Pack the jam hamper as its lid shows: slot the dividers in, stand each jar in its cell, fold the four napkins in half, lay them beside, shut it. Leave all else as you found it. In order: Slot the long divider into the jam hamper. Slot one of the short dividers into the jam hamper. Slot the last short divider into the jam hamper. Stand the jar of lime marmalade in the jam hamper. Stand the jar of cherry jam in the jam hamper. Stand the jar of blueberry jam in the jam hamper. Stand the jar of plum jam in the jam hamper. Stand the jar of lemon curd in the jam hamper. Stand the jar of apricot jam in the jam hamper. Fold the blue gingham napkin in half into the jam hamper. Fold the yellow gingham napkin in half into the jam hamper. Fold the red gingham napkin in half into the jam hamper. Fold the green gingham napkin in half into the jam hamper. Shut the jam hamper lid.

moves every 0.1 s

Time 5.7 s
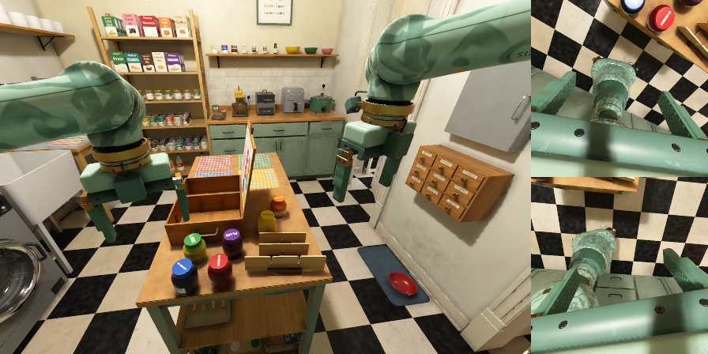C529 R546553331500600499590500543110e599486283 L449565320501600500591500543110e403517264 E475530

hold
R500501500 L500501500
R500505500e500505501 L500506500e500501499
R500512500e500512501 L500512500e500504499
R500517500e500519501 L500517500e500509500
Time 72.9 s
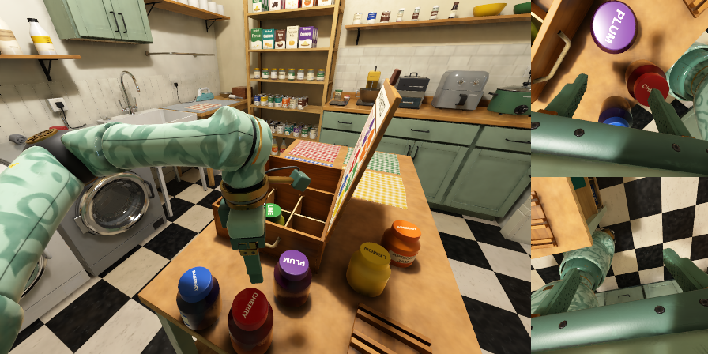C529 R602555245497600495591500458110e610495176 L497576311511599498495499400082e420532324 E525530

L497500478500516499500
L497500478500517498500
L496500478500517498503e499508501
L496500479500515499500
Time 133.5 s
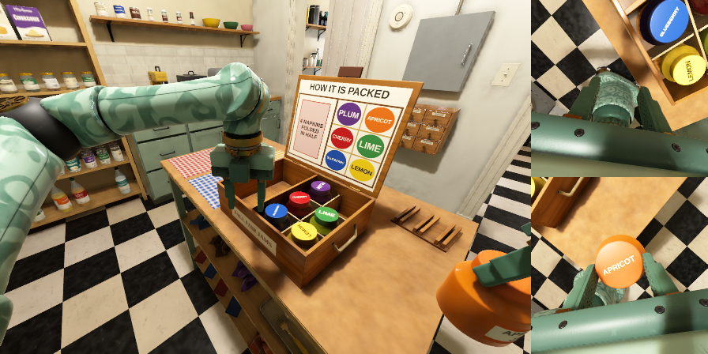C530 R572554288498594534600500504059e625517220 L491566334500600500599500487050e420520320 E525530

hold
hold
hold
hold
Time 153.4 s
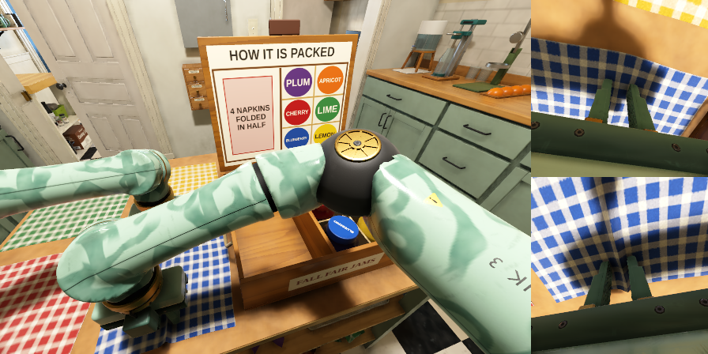C538 R455608282500600500596500528022e523531295 L446607324500600500596500527022e386543283 E500538

hold
hold
R500502500500501500495 L500501500500500501496
hold
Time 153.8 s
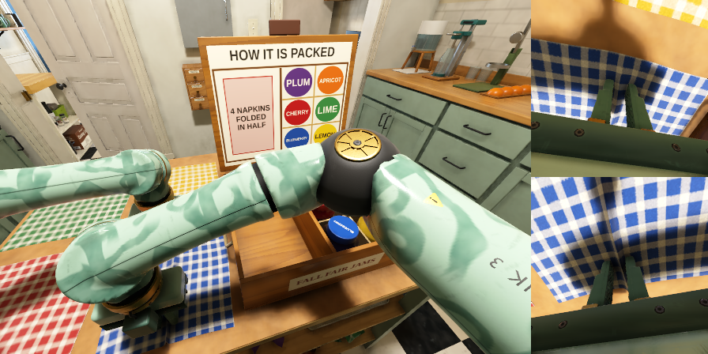C538 R455608282500600501596500528018e524531295 L446607324500600500596500527018e386543283 E500538

R501502500500500500500
hold
R500502500500500500495 L499501500500500500495
hold
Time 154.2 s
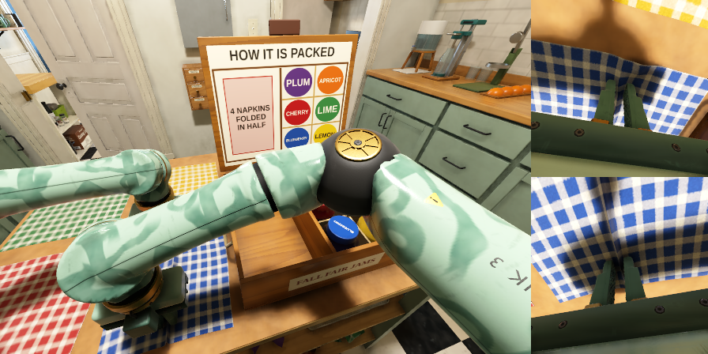C538 R455608282500600500596500528013e524531295 L446607324500600500596500527013e386542283 E500538

hold
hold
R500502499500500500496 L499501499500500500496
hold
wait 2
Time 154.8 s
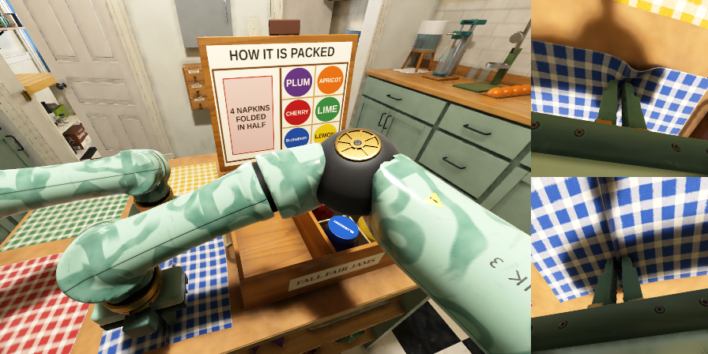C538 R455608282500600500596500528009e524531294 L446607324500600500596500527008e386543283 E500538

R500502500500500500497 L500501500500500501497
hold
R500502499500500500503 L500501500500500500505
hold
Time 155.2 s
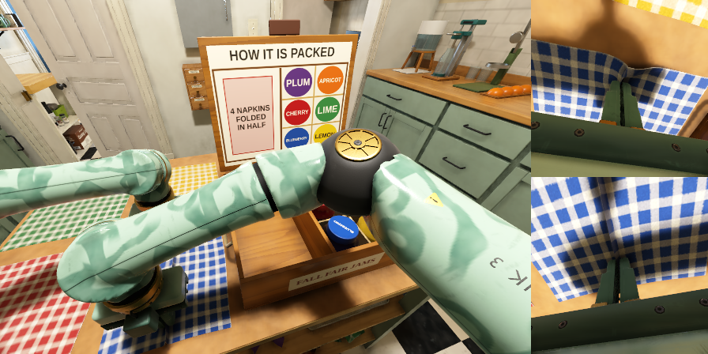C538 R455608282500600500596500528004e524531295 L446607324500600500596500527004e386542283 E500538

R499502499500500500495 L500501500500500500495
hold
hold
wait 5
R499497499 L499496499
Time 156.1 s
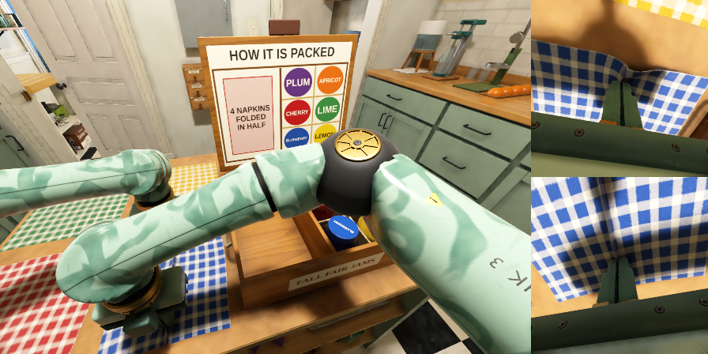C538 R455608282500600500596500528002e523531294 L446607324500600500596500527002e386542283 E500538

R499491499 L499490499
R500484500 L500483500
R501479499 L501480500
R501478499 L501478499
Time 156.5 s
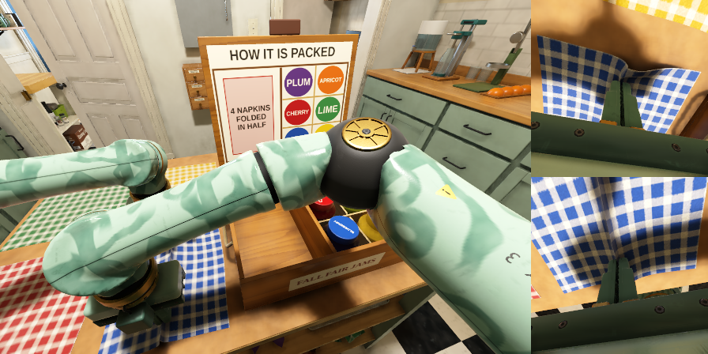C538 R455602282500600500596500528002e524527294 L446601324500600500596500527002e386539283 E500538

R500478499 L500478499
R500478500 L501478500
R501478501 L501478501
R502478502 L502478502
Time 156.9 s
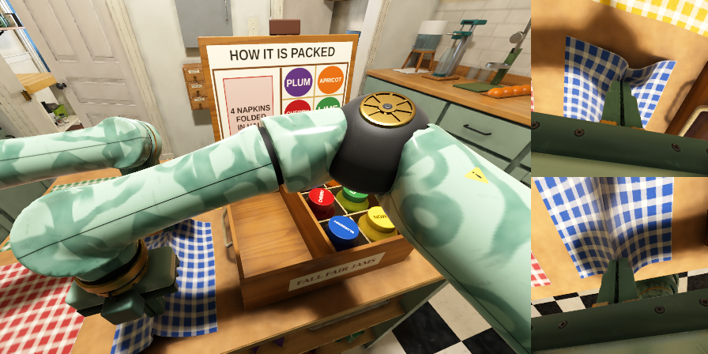C538 R455593283500600500596500528002e526521293 L446592324500600500596500527002e386534283 E500538

R502478502 L502478503
R503478502 L503478503
R503478503 L503478503
R503478503 L503478503
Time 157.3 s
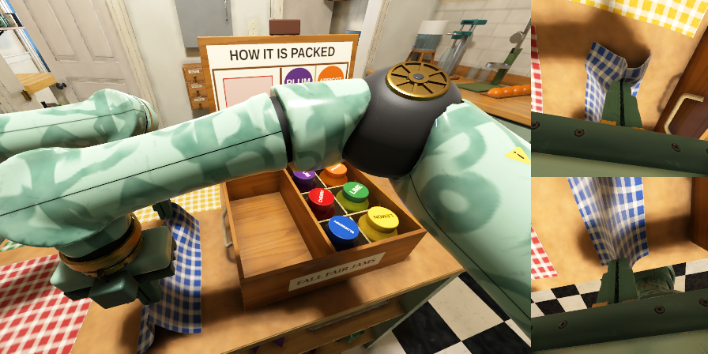C538 R457583284500600500596500528002e528516293 L447583325500600500596500527002e387529283 E500538

R503478503 L503478503
R503479503 L502478504
R503479503 L503479503
R503480503 L502480503
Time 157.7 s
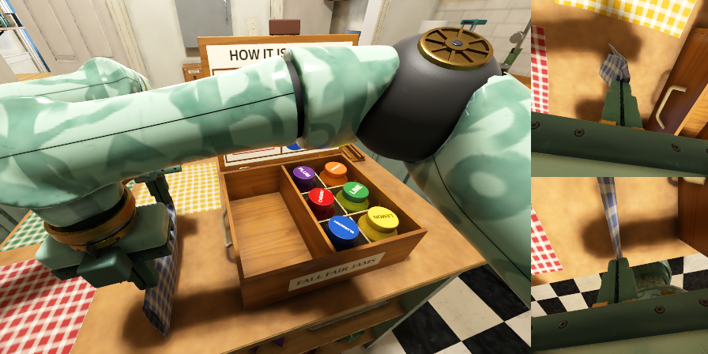C538 R458574285500600500596500528002e530511292 L448574327500600500596500527002e389523284 E500538

R502482502 L502482503
R502486502 L502486502
R501489501 L502490501
R501494500 L501494501
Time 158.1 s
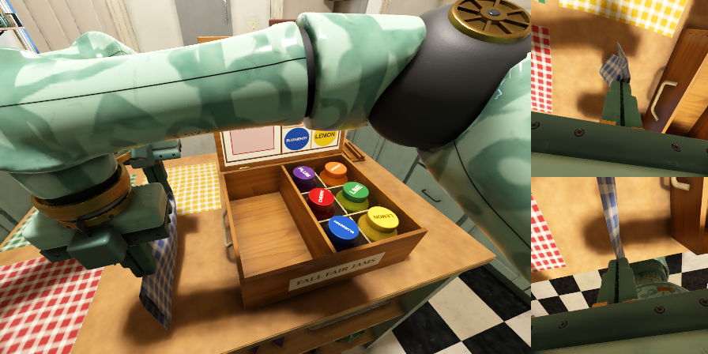C538 R458569286500600500596500528002e531508290 L449568328500600500596500527002e391520284 E500538

hold
hold
hold
hold
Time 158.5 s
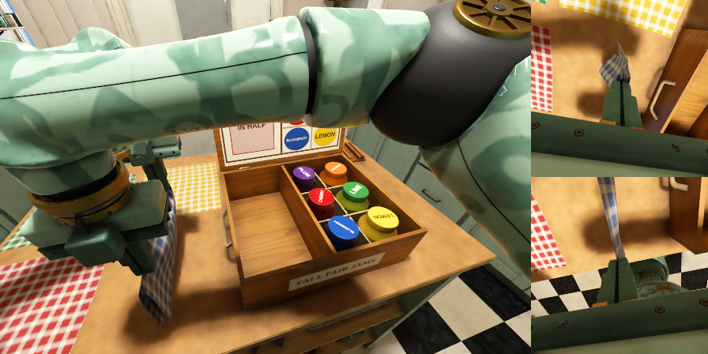C538 R458568287500600500596500528002e531507290 L449567328500600500596500527002e391519284 E500538

hold
hold
hold
hold
R504497502 L504497502
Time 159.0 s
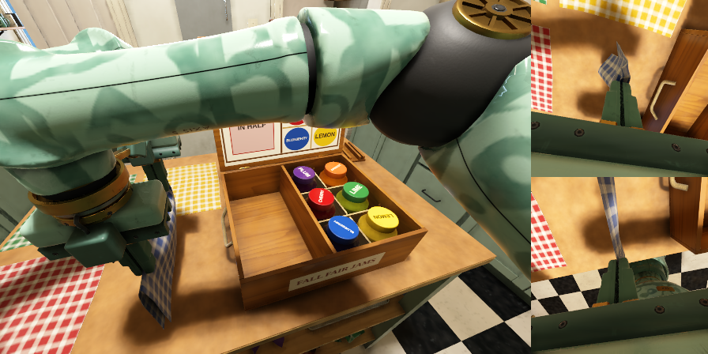C538 R458568287500600500596500528002e531507290 L449567328500600500596500527002e391519284 E500538

R509494505 L508495505
R514492508 L513492508
R516491510 L516491510
R517490510 L517490511
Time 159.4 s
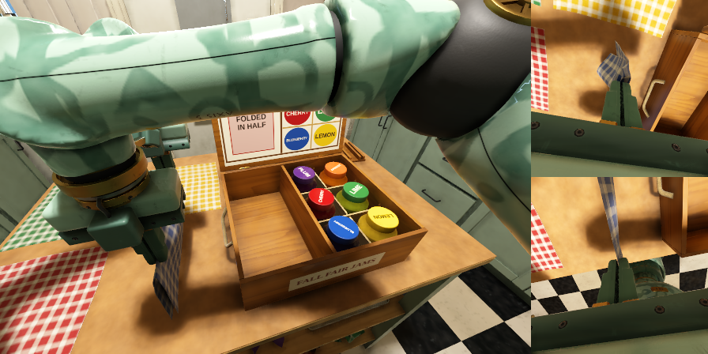C538 R463565290500600500596500528002e536506292 L454565331499600500596501527002e396517287 E500538

R517489510 L517490511e517496509
R517489511 L517490511e518498510
R517490510 L517490511
R519492510 L518492510
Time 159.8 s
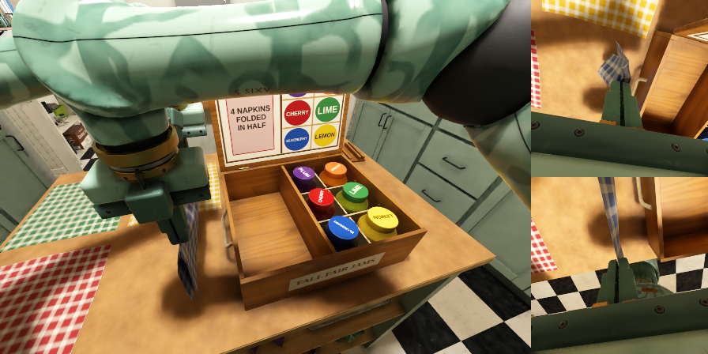C538 R470561295500600500596500528002e543504293 L461561336500600500596501527002e404516292 E500538

R520493509 L519493510
R521496508 L520497509
R521500507e521504505 L521500507
R521502506 L521502506
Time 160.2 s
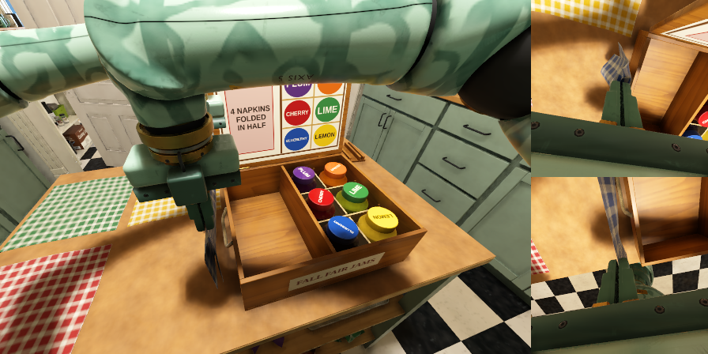C538 R479559299500600500596500528002e552504295 L469559340499600500596501527002e413514295 E500538

R522502506 L521501507
R522501506 L521501507
R521503506 L521503506
R519507505 L518508506
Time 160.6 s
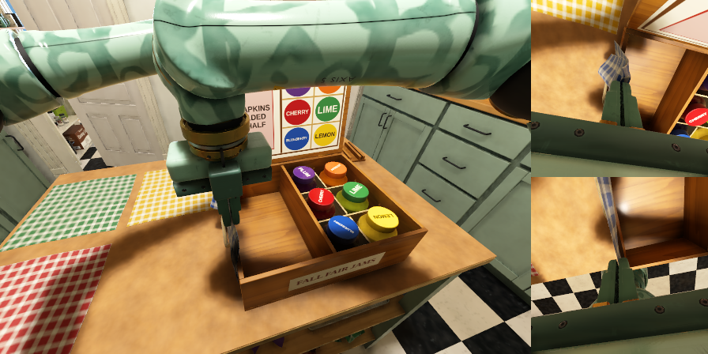C538 R488560301500600500596500528002e560505296 L478560343499600500596501527002e422515298 E500538

R517512505 L515513505
R514516503 L513517503
R511518502 L511518503
R510519502 L509520502
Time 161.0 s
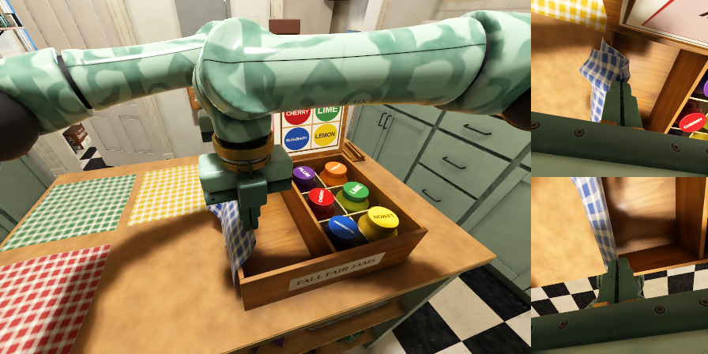C538 R494567303500600500596500528002e566509297 L484567344499600500596501527002e427519300 E500538

R510520502 L509520502
R510521502 L509520503
R509520502 L509519503
R509520502e509518505 L509519502
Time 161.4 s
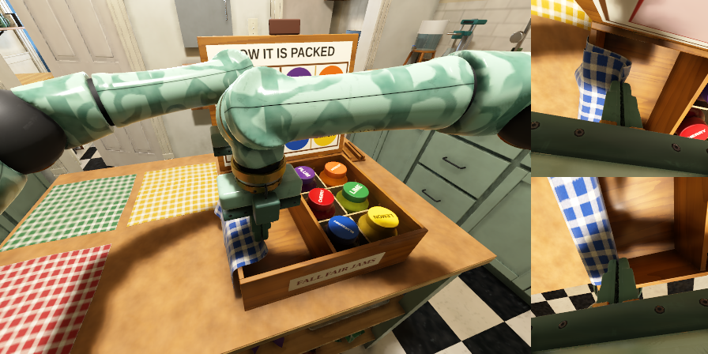C538 R498575304500600500596500528002e570514299 L488576346500600500596501527002e430524302 E500538

R510520502 L509519502
R510520502 L510520503
R510519502 L510520503
R510519502 L510519503
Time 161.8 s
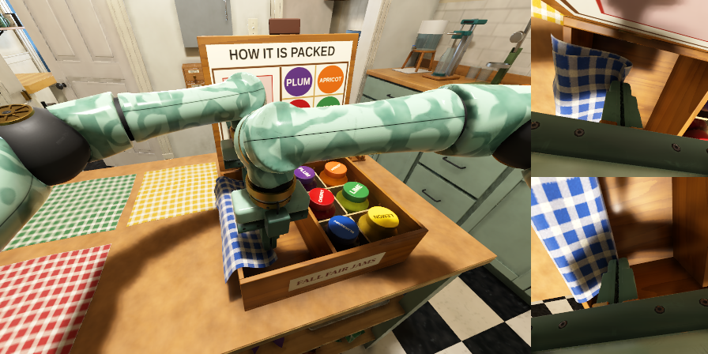C538 R502584306500600500596500528002e574521301 L492584347500600500596501527002e434529303 E500538

R511519503 L509519503
R511520502 L510519503
R511520502 L511519503501500500500
R513517503 L513516503
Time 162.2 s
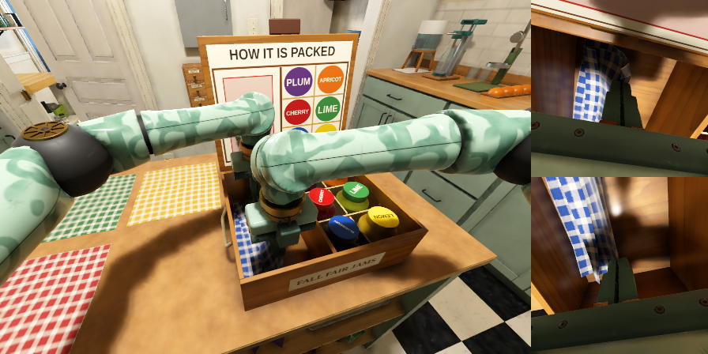C538 R507592307500600500596500528002e579527301 L496593348500600500596500527002e438534304 E500538

R515514504 L515514504
R517511504 L516510504
R516509503 L515508504
R513506502 L513505503
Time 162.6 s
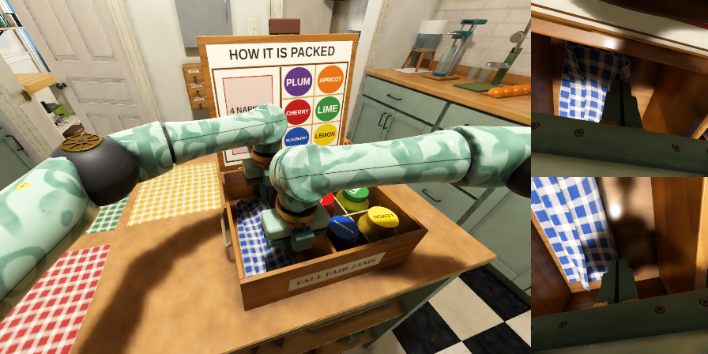C538 R513598309500600500596500528002e585531300 L503598350500600500596500527002e446538304 E500538

R510504502 L510504503
hold
R502500500
hold
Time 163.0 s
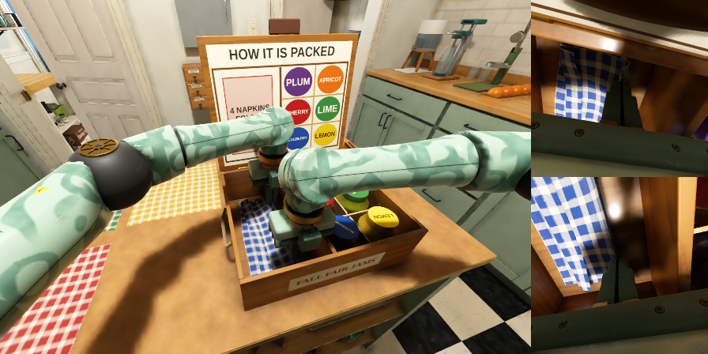C538 R516599310500600500596500528002e587532299 L505599351500600500596500527002e450539304 E500538

hold
hold
hold
R498496498 L499496499
R497492498 L497492499
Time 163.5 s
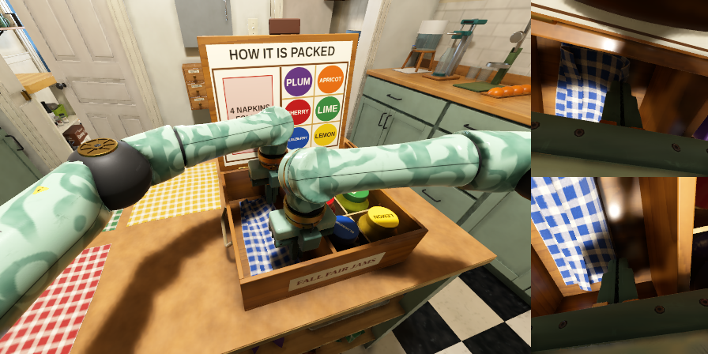C538 R516598310500600500596500528002e587532299 L505599350500600500596500527002e449539304 E500538

R495488498 L495488499
R494486498 L494486498
R493486497 L493485498
R493486497 L492486497
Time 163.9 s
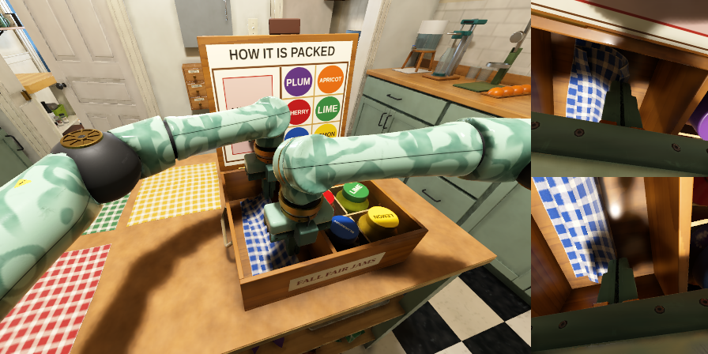C538 R513593309500600500596500528002e585528299 L503593350500600501596500527002e446536304 E500538

R492486497 L492486497
R492486497 L491486497
R491487496 L491486497
R490487496 L490487497
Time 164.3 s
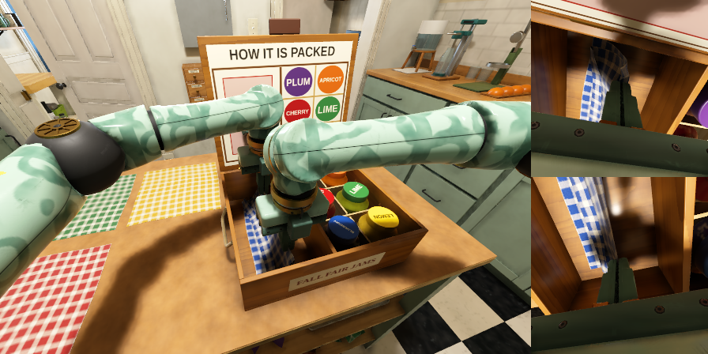C538 R510588308500600500596500528002e582524300 L499588349500600501596500527002e442532304 E500538

R489488496 L489488497
R489489496e490495501 L488488496
R489489496e490495501 L488488496
R489489495 L488489496
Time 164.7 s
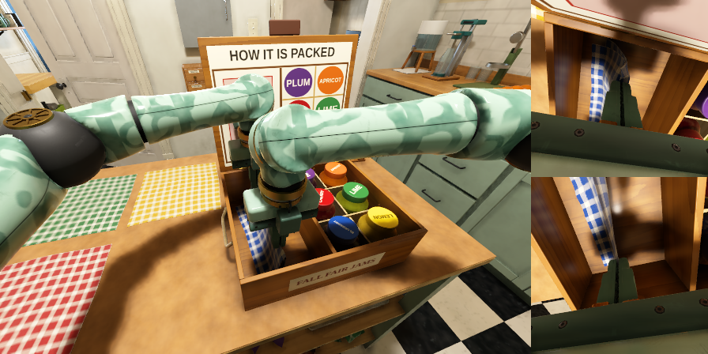C538 R505583307500600500596500528002e577521300 L495583348500600501596500527002e437529304 E500538

R488489495 L489490496
R488489496 L488489496
R489491496 L489490496
R490492496 L490491497
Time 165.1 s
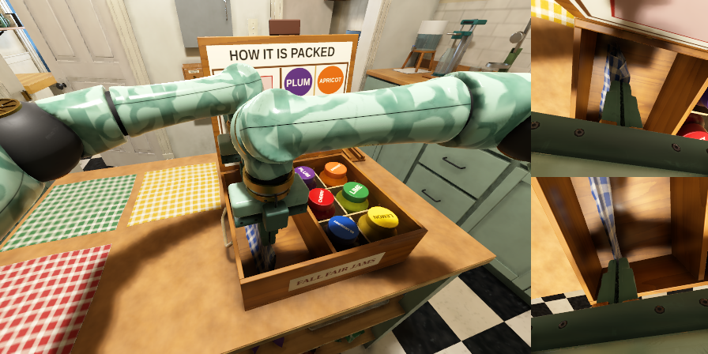C538 R501579306500600500596500528002e573518300 L490580347500600501596500527002e431526303 E500538

R492493497 L492493497
R495494498 L494494498
R497497498 L497496499
hold
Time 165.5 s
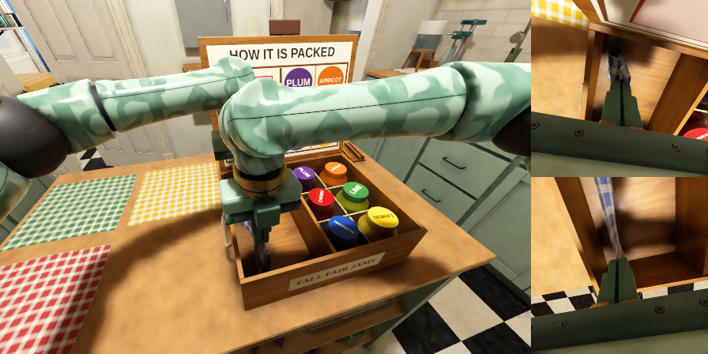C538 R498577305500600500596500528002e570516300 L487577346500600500596500527002e429525302 E500538

R500499499
hold
hold
hold
